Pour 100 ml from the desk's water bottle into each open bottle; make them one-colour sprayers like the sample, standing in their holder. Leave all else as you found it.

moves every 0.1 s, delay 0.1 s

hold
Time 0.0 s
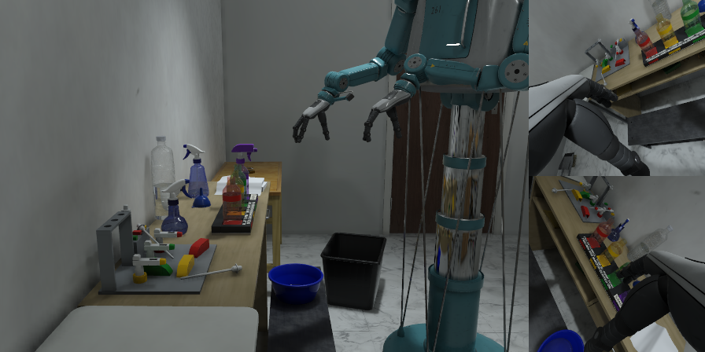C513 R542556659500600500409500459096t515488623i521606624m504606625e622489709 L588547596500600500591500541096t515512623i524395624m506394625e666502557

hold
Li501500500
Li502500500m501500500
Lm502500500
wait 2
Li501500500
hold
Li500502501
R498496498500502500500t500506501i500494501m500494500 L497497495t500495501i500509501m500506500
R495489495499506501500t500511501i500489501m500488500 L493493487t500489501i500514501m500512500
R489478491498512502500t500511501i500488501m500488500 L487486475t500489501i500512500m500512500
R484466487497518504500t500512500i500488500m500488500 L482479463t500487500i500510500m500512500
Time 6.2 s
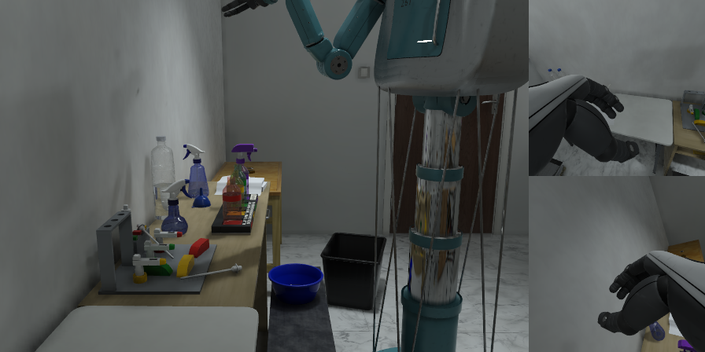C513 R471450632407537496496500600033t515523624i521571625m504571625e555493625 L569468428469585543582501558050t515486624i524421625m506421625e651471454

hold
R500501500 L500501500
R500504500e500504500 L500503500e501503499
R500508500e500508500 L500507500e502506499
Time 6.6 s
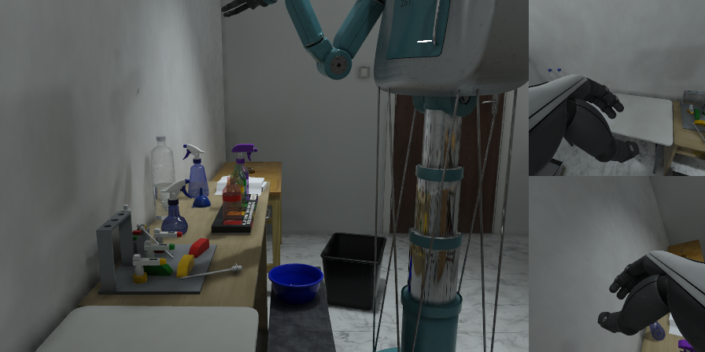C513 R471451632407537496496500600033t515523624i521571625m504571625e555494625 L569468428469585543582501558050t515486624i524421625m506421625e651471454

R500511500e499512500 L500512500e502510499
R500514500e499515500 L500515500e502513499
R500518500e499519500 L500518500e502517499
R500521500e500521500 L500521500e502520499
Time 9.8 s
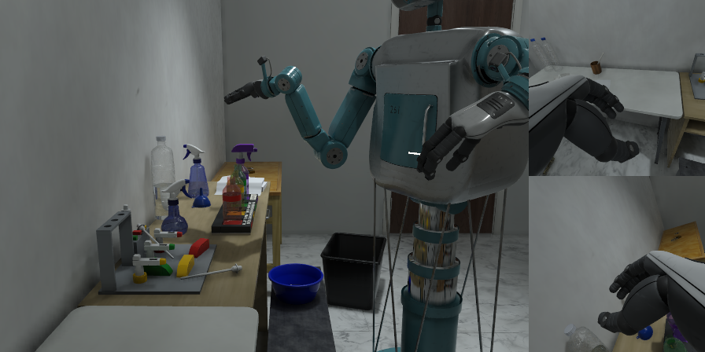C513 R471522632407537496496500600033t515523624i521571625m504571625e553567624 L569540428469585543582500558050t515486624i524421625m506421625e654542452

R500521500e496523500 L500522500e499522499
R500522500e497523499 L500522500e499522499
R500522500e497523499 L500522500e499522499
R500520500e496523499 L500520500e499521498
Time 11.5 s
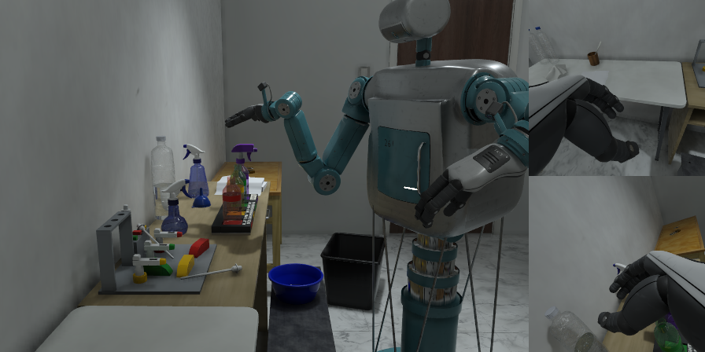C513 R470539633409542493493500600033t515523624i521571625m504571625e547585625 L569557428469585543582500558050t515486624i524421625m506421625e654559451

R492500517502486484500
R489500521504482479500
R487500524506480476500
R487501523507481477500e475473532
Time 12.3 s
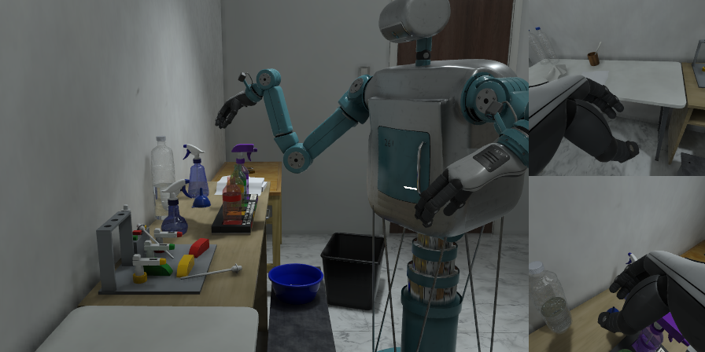C513 R462543649457586472446500584033t515523624i521571625m504571625e525567630 L569557428469585543581500558050t515486624i524421625m506421625e654559451

R476529528516478479500e494486520
R474538529517479481500
R473549527516483485500
R473556524514486489500
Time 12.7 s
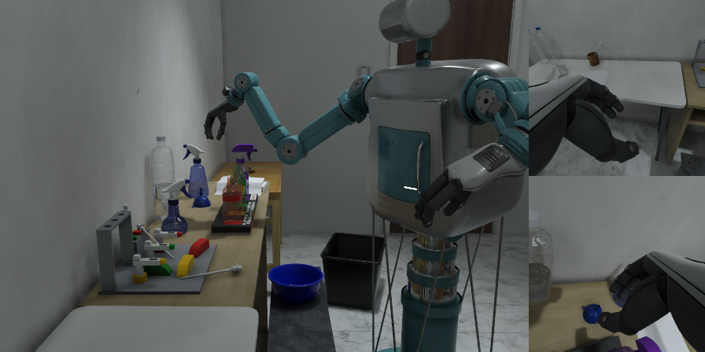C513 R452558661489598485424501565033t515523624i521571625m504571625e524563639 L569557428469585543582501558050t515486624i524421625m506421625e654559451

R475560521510490493500
R476561518507493496500
R477561516506495497500
R479557514505496498500
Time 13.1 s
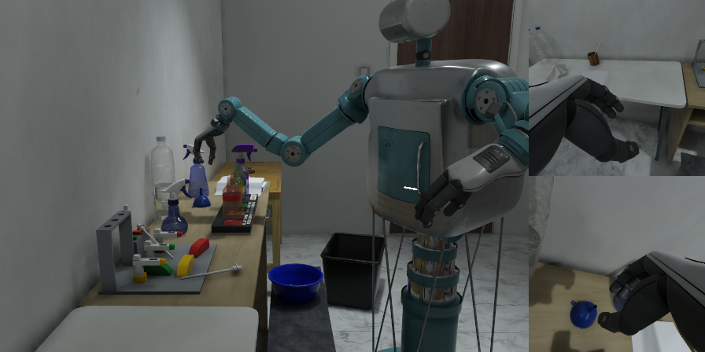C513 R442583669499600496417501555033t515523624i521571625m504571625e527565642 L569557428469585543582500558050t515486624i524421625m506421625e654559451

R485544511504497499500
R490529507503498500500
R495515503 L500500500
hold
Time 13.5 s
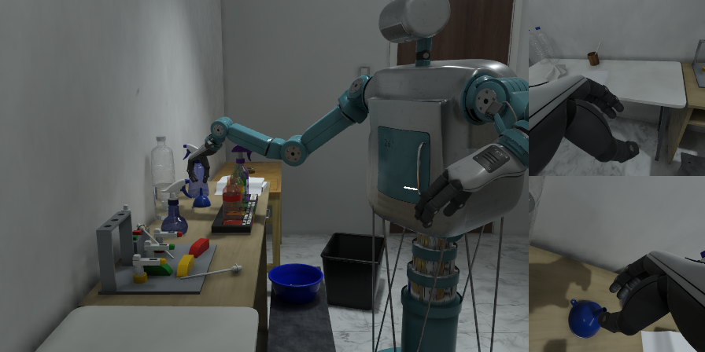C513 R437596672500600499415501552033t515523624i521571625m504571625e526565642 L569557428469585543582500558050t515486624i524421625m506421625e654559451

hold
hold
R501508501
R502515502501501500500
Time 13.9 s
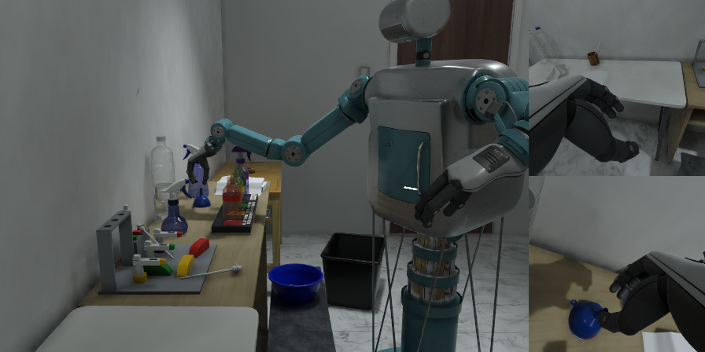C513 R437597672500600500415500553033t515523624i521571625m504571625e527565642 L569557428469585543582500558050t515486624i524421625m506421625e654559451

R502519502
R501518501
R501517500
R501514500
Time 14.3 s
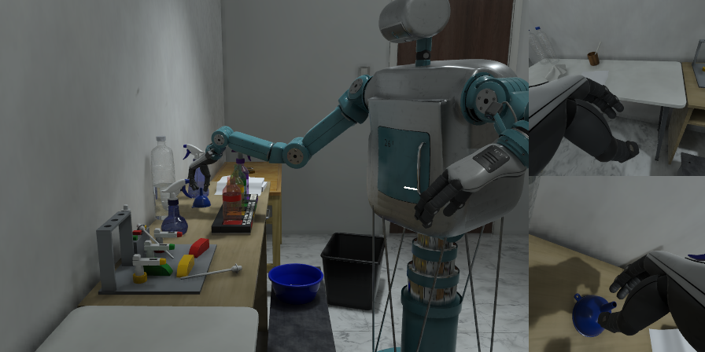C513 R438605673500600500415500553033t515523624i521571625m504571625e528567642 L569557428469585543582500558050t515486624i524421625m506421625e654559451

R500508500
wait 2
Rt500502500i500498500m500498500
Rt500504500i500496500m500496500
Ri500496500
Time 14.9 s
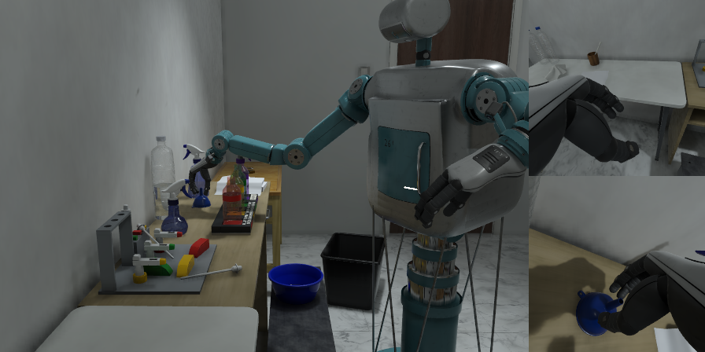C513 R438607673500600500415500553032t515523624i521570625m504570625e529567642 L569557428469585543582500558050t515486624i524421625m506421625e654559451

Rt500504500i500496500m500496500
Rt500503500i500496500m500496500
Rt500503500i500496500m500496500
Rt500503500i500496500m500496500
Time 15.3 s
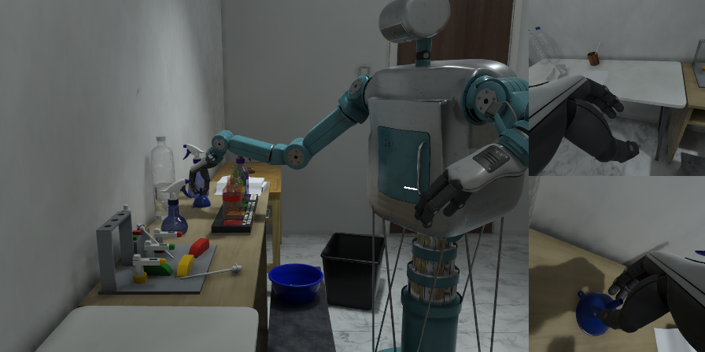C513 R438607673500600500415500553022t515528624i521565625m504565625e529567642 L569557428469585543582500558050t515486624i524421625m506421625e654559451

Rt500503500i500496500m500496500
Rt500503500i500496500m500496500
Rt500503500i500495500m500496500
Rt500504500i500495500m500496500
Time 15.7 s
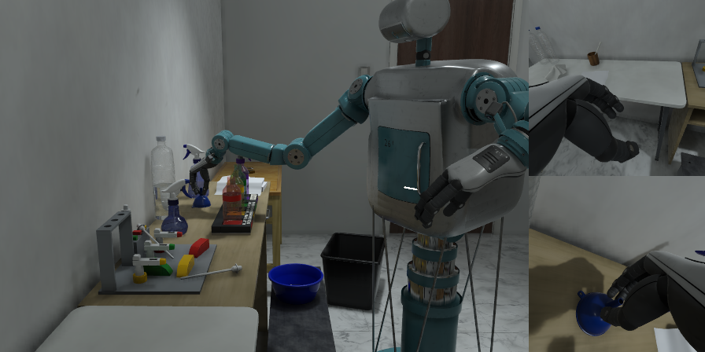C513 R438607673500600500415500553014t516531624i521560625m504560625e529567642 L569557428469585543582500558050t515486624i524421625m506421625e654559451

Ri500495500m500496500
Rt499504500i500495500m500496500
Rt499504500i500495500m500495500
Rt500501500i500499500m500500499
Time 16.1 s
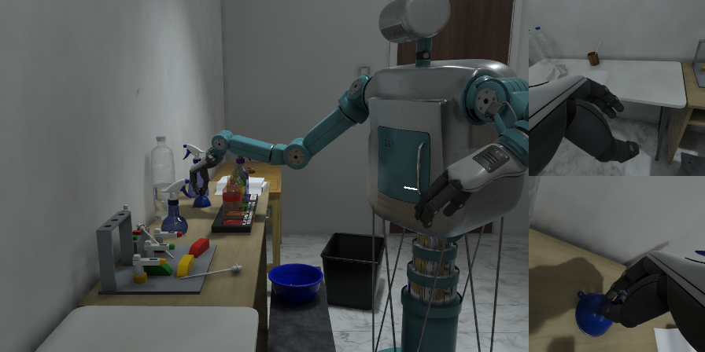C513 R438607673500600500415500553006t515534624i521554626m504556625e529567642 L569557428469585543582500558050t515486624i524421625m506421625e654559451

Rt500504499i500498499m500499499
Rt501508497i500496498m500498498
Rt501509497i500495498
Rt500506498i500497499m500496499
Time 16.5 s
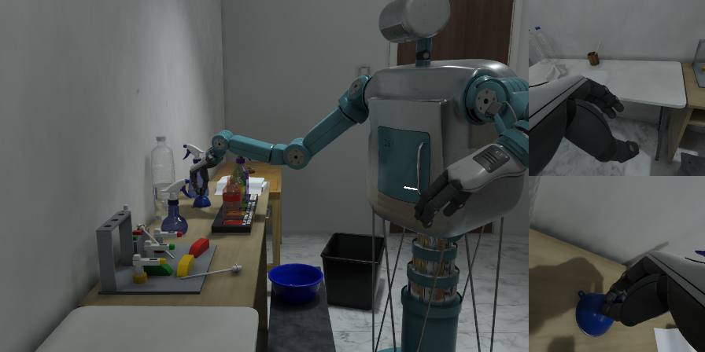C513 R438607673500600500415500553002t516537624i521551625m504556625e529567642 L569557428469585543582500558050t515486624i524421625m506421625e654559451

Rm500495499
hold
hold
R500490500
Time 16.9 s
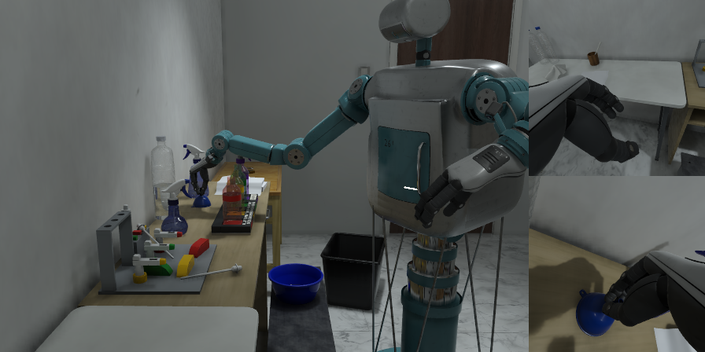C513 R438607673500600501415500553001t516537624i521551624m504556626e529567642 L569557428469585543582500558050t515486624i524421625m506421625e654559451

R501479499
R503470493500499501500
R508467483500499502500
R515465468500498504500
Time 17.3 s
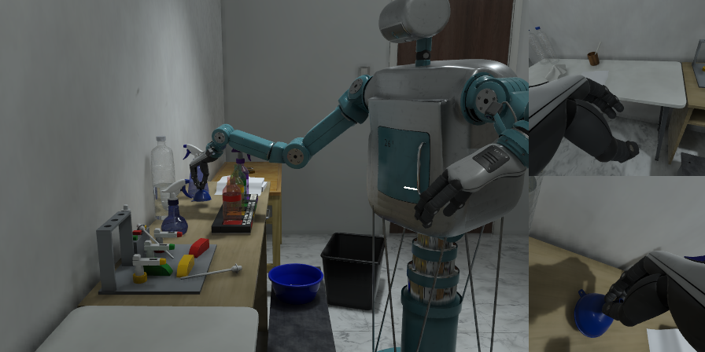C513 R439598671499600501415499553001t516537624i521551624m503556626e529568641 L569557428469585543582500558050t515486624i524421625m506421625e654559451

R520463456499498506500t499507498i499498499m501495497
R519463448499497507500i499497499m501494497
R514462446499496508500t499509498
R506462444498495508500
